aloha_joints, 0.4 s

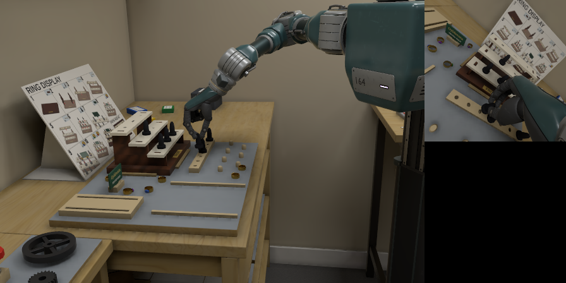R joints 93 103 -112 136 -141 66 -102, 368 -388 101, 0 0 -100, 85 -52 0, 3, tips 15 39 124, 24 57 125, 6 56 125, -10 40 62, -21 40 56. Torso joints 740. Base. Camera 782 802 478, -34 -89 -30, -93 37 -4
[1.632, 1.800, -1.952, 2.368, -2.467, 1.150, -1.788, 0.04, 0.015, 0.039, 0.124, 0.024, 0.057, 0.125, 0.006, 0.056, 0.125, -0.010, 0.040, 0.062, -0.021, 0.040, 0.056, 0.740, 0.000, 0.000, 0.000]

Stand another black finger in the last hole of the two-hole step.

[1.725, 1.768, -1.782, 2.208, -2.223, 1.207, -2.037, 0.00, 0.016, 0.049, 0.121, 0.023, 0.052, 0.123, 0.005, 0.051, 0.123, -0.010, 0.041, 0.058, -0.021, 0.041, 0.053, 0.739, 0.000, 0.000, 0.000]
